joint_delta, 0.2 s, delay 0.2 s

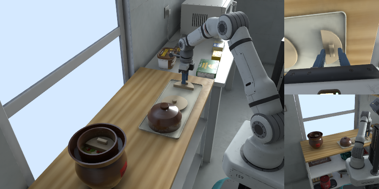R joints 120 39 88 0 53 137, -242 -518 49, 0 0 -100, -98 -21 0, 35. Torso joints 388. Base. Camera 897 75 819, -65 -52 -56, -60 80 -5

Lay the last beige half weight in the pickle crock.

R500508505500485500493 B500500500
